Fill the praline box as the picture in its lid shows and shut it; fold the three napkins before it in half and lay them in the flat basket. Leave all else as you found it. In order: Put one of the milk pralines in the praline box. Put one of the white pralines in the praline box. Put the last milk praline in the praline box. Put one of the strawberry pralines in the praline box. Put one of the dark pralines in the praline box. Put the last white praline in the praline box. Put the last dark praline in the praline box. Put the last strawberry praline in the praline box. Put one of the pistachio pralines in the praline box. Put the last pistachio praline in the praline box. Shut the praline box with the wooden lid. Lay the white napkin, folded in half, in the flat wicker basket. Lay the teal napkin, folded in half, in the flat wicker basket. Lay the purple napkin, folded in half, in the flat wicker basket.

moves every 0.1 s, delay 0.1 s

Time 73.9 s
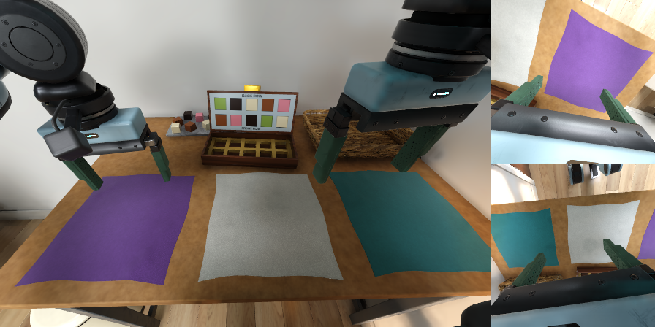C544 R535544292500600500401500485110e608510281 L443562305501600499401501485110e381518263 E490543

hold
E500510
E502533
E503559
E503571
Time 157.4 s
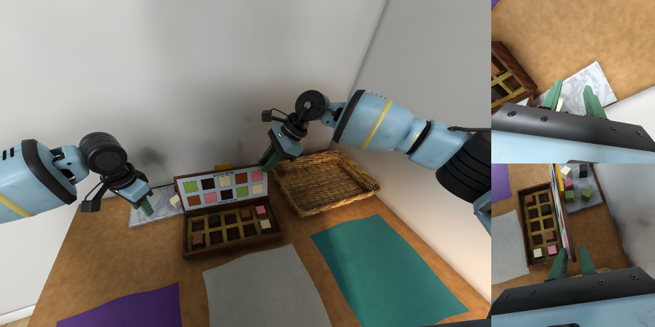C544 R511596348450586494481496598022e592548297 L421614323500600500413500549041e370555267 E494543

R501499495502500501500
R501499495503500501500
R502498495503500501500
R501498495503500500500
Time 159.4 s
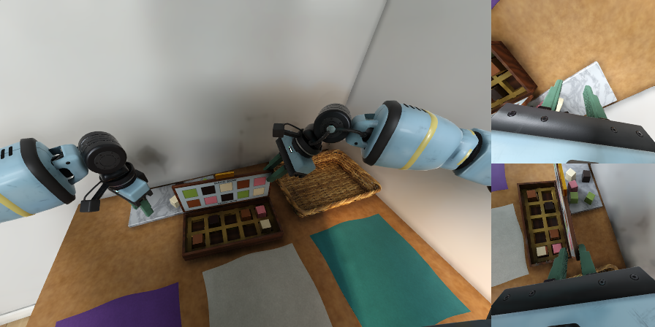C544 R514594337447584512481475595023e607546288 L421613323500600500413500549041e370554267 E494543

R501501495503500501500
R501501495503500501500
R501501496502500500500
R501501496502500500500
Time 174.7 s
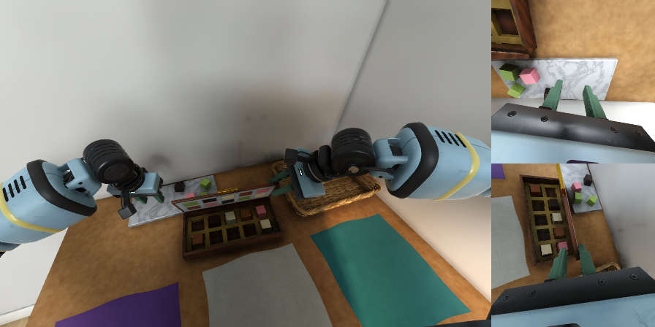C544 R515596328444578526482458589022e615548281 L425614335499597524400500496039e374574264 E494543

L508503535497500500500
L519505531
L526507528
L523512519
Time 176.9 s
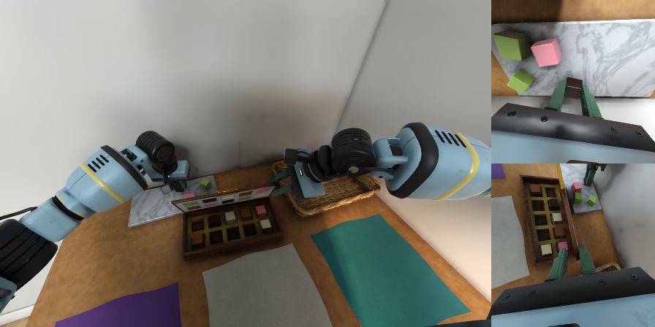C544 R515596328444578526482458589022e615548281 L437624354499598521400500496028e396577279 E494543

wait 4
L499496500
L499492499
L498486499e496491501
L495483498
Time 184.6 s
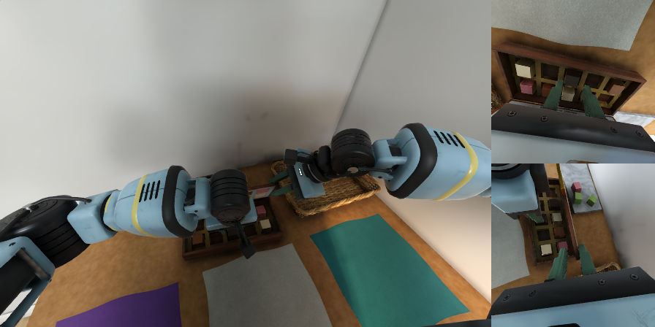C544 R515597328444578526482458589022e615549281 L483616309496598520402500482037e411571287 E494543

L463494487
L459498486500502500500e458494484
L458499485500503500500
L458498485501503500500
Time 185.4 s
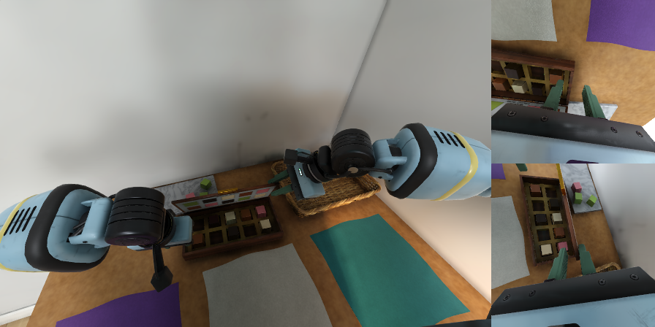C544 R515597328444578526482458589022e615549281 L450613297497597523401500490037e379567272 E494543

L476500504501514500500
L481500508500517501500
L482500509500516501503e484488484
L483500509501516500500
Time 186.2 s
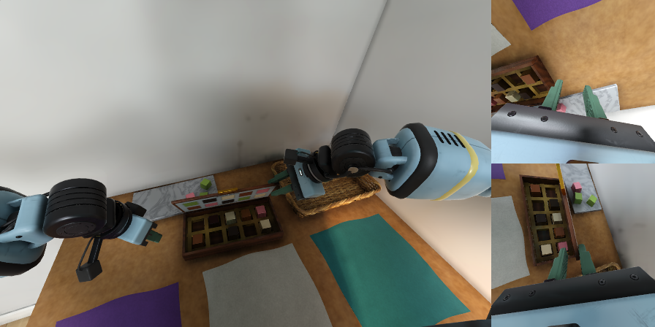C544 R515597328444578526482458589022e615549281 L433613304509597524407500536040e362560254 E494543

L487500513500516500500
L491501517500517500500
L496501521500517500500
L498501522500517500500
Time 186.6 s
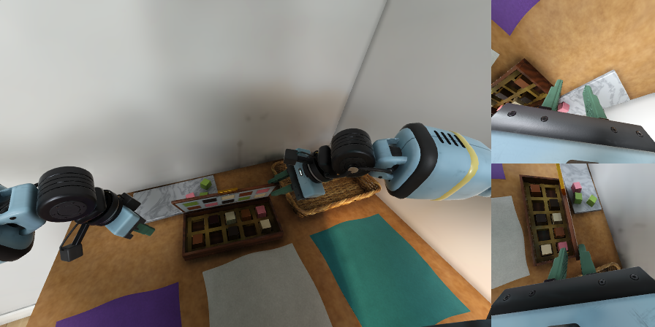C544 R515597328444578526482458589022e615549281 L428613310515597521419500558040e360558251 E494543

L498501523500517500500
L497501523500517500500
L497501522500516500500
L498502522500516500500e509498514
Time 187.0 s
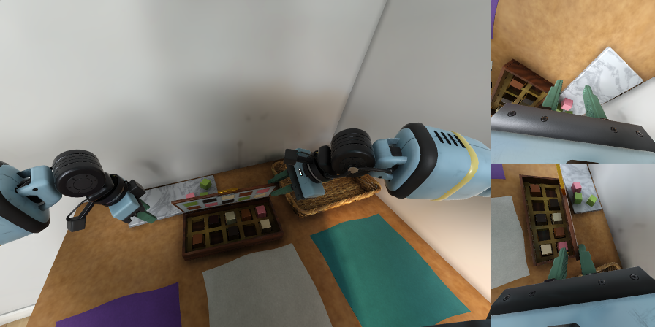C544 R515597328444578526482458589022e615549281 L427613322521596516439500579040e364559257 E494543

L499502522500516500500
L503501522501515501500
L510502521501512501500
L523502520500507500500
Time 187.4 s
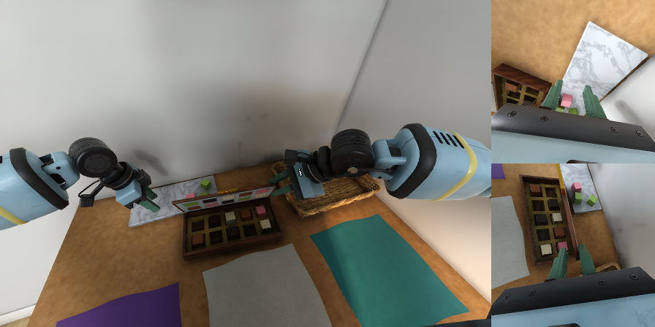C544 R515597328444578526482458589022e615549281 L429615332524597512458499591040e370559265 E494543

L534503519
L538504519
L536506517
L528511512e522503518
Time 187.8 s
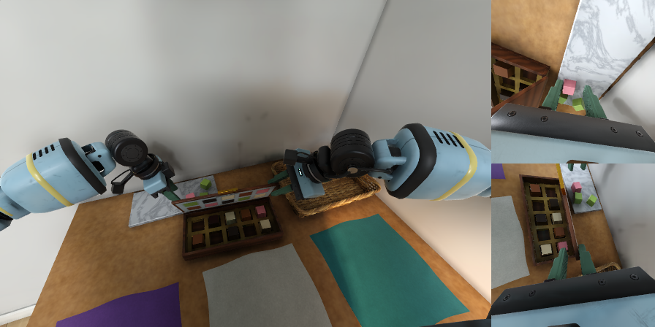C544 R515597328444578526482458589022e615549281 L444616340524597511460500592040e382562276 E494543

L518516507
L510516504
L504515501
L501511500
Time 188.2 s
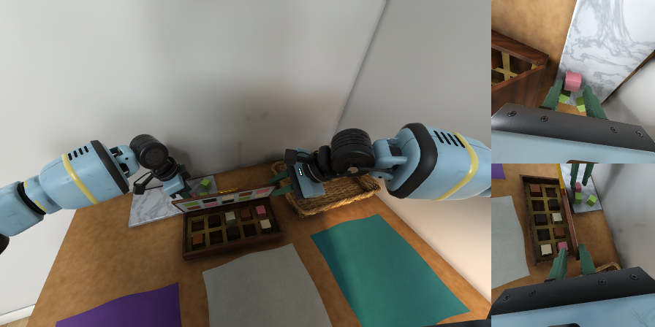C544 R515597328444578526482458589022e615549281 L450622342524597511460500591040e386563279 E494543

L500506500
L500502500
L500501500
hold
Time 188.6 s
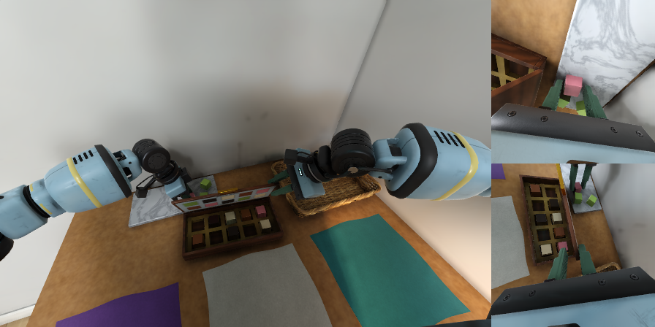C544 R515597328444578526482458589022e615549281 L450625342524596511460500591040e387565279 E494543

hold
L500500500500500500497
L500500500500500500496
hold
L500500500500500500497
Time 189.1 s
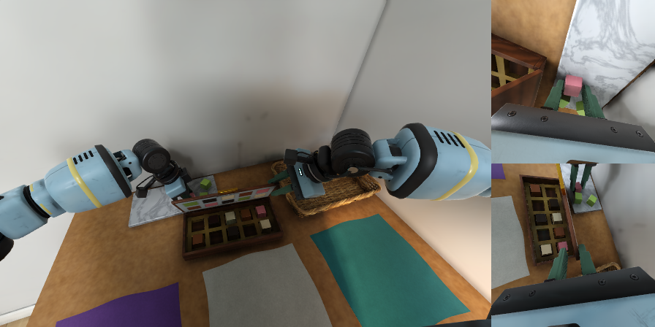C544 R515597328444578526482458589022e615549281 L450625342524596511460500591036e387565279 E494543

hold
L500500500500500500497
hold
L500500500500500500497
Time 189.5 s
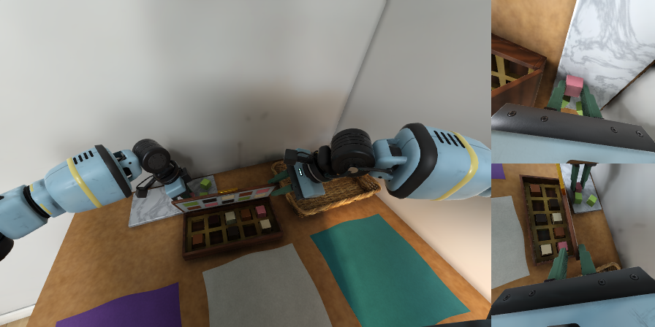C544 R515597328444578526482458589022e615549281 L450625342524596511460500591030e387565279 E494543

hold
hold
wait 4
L499497500
L498493499
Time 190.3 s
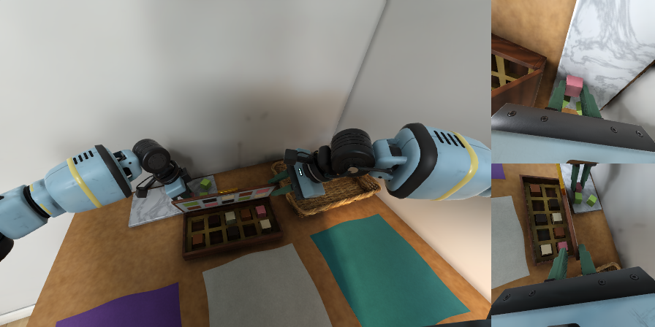C544 R515597328444578526482458589022e615549281 L450625342524596511460500591028e387565279 E494543

L496486499
L493482498
L487483495
L479487490
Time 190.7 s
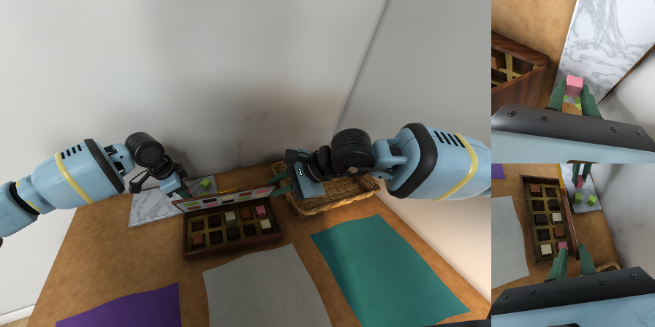C544 R515597328444578526482458589022e615549281 L446618340524596511460500591028e383562277 E494543

L469491487
L463494484
L464496482500499500500e474493475
L470497481500497500500e477492476
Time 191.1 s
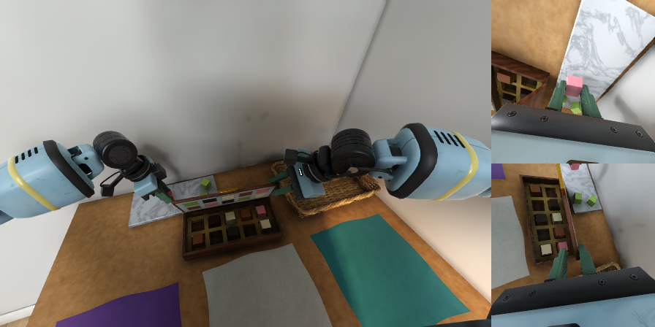C544 R515597328444578526482458589022e615549281 L431615334524596511459499591028e372560267 E494543

L483498480500492500500
L495499478500487500500
L500498478500484500500
L501498478500483500500
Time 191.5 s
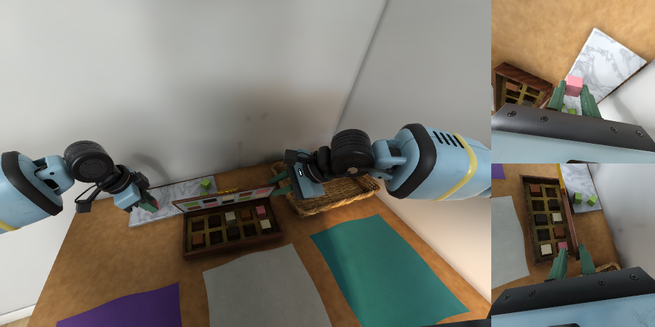C544 R515597328444578526482458589022e615549281 L427614324521596516443499582028e365558259 E494543

L502498478500484500500
L502498478500484500500
L502499477499484500500
L502499477499484500500
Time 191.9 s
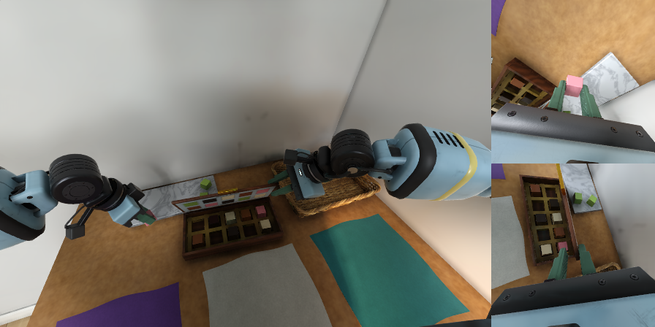C544 R515597328444578526482458589022e615549281 L428613314517596520425500566028e361558253 E494543

L502498478500484500500
L503498480500484500500
L506499484500484500500e499499499
L511500489500484499500e503500506
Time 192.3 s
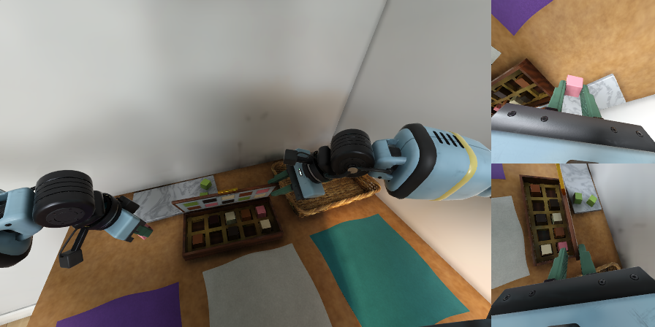C544 R515597328444578526482458589022e615549281 L429612305511596524411499545028e359558251 E494543

L513500492500484500500
L514500494500484500500
L514500493500484500500
L514500492500484500500
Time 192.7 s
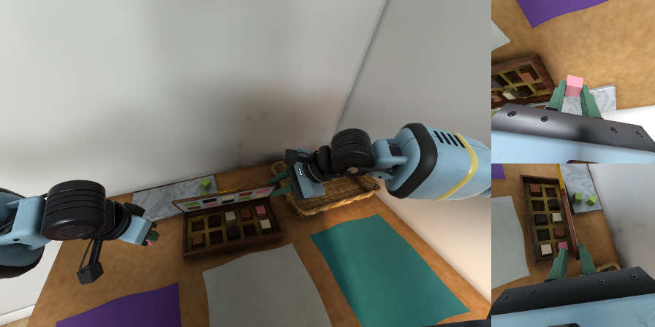C544 R515597328444578526482458589022e615549281 L435612302505597526402499522028e363560256 E494543

L514500493500484499500
L514500493500484499500
L514500492500484500500
L515500493500484500500
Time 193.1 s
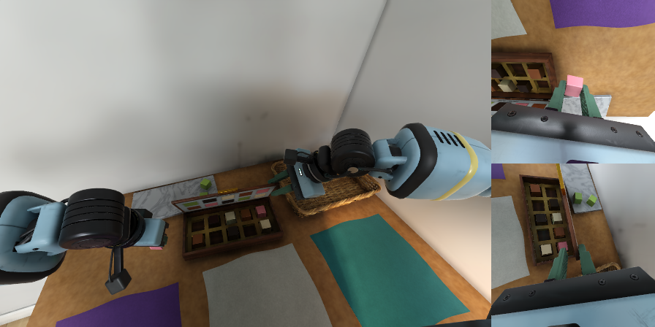C544 R515597328444578526482458589022e615549281 L441612298499597526400500498028e368563262 E494543

L518500496500486500500
L522501500500489500500e522505523
L530502508500494500500
L536502514500498500500
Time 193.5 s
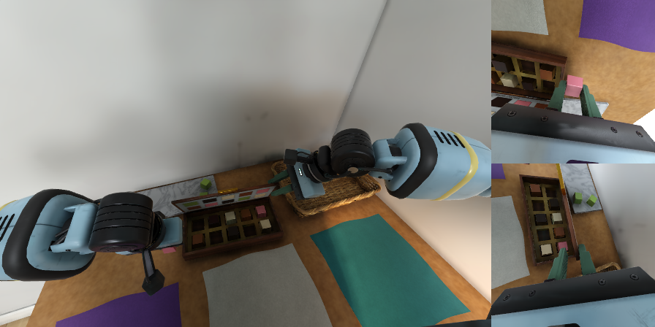C544 R515597328444578526482458589022e615549281 L451613299495596526402500481028e379566272 E494543

L540503516
L539503517
L536504516
L531507514e530502515
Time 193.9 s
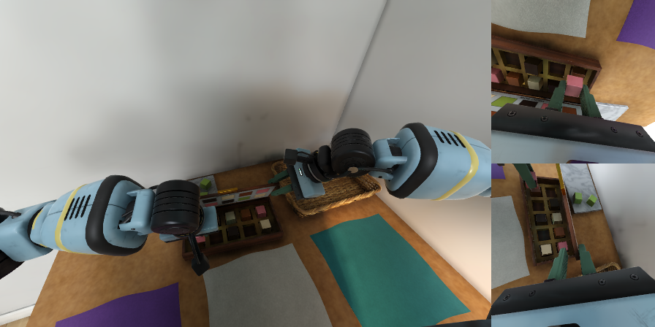C544 R515597328444578526482458589022e615549281 L468614306494597526402499481028e396570282 E494543

L520512509
L509514506
L504513503
L502508502
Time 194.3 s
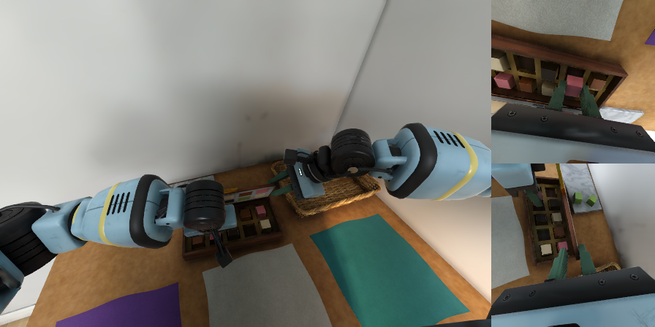C544 R515597328444578526482458589022e615549281 L474619309494597526402499481028e401571284 E494543

hold
L500501500
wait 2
L500501500
L500502500
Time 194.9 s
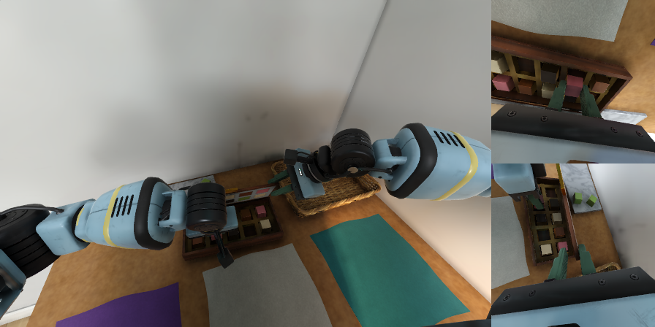C544 R515597328444578526482458589022e615549281 L474621309495596526402500481028e402572284 E494543

L499504500
L499505500
L500506500
L500505500
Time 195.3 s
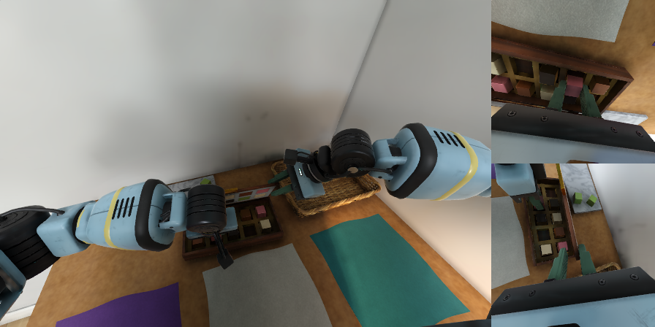C544 R515597328444578526482458589022e615549281 L474623309495596526402500481028e402573283 E494543

L500505500
L499505500
L499505500
L500504500
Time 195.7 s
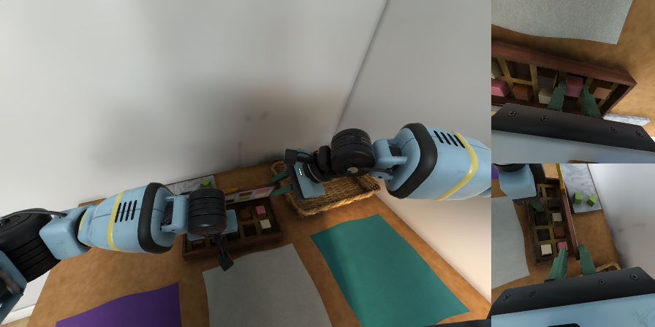C544 R515597328444578526482458589022e615549281 L474625309495597526402500481028e401575283 E494543

L500503500
L500503500
L500500500
hold
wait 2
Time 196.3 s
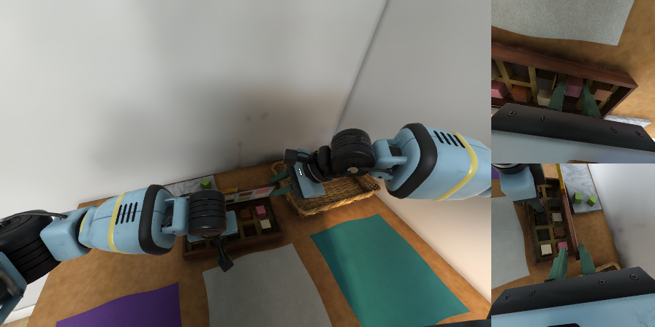C544 R515597328444578526482458589022e615549281 L474626309495596526402500481028e401575283 E494543

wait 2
L500499500
hold
L500499500
L500499500500500500509
hold
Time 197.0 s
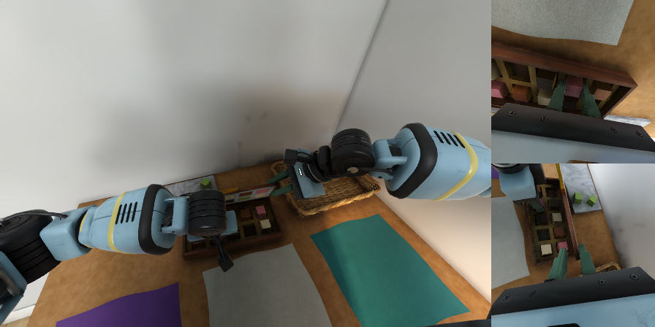C544 R515597328444578526482458589022e615549281 L474625309495596526402500481036e401575283 E494543

hold
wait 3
L500497500
L500492500
L500486499
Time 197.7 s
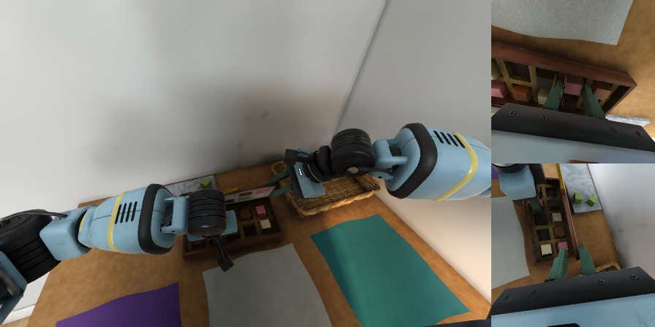C544 R515597328444578526482458589022e615549281 L474624309495596526402500481037e401574283 E494543

L499481498
L493480496500501500500
L485483493
L473490488499502500500
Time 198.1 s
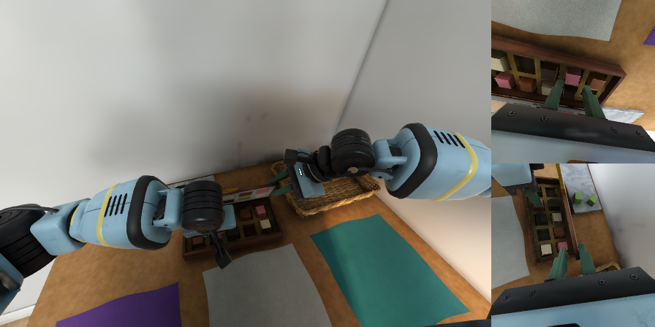C544 R515597328444578526482458589022e615549281 L471616307495596526402500482037e398571283 E494543

L463494485499504500500e462492481
L459497483499504500500e458490476
L459497484499504500500
L462497487499505500500
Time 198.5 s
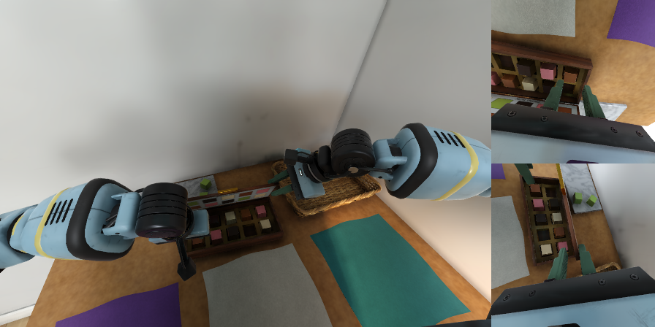C544 R515597328444578526482458589022e615549281 L455613301497597525401500487037e380567273 E494543

L466498492499507500500
L472499500499511500500
L477500507499515500500
L479500511499517501500
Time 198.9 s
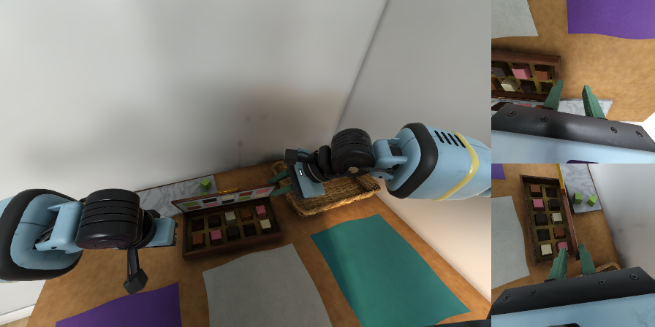C544 R515596328444578526482458589022e615549281 L443613298500597524400500498037e370564264 E494543

L480500511499517501503
L480500510499516500500
L480500511499516500500
L482500515499516500500
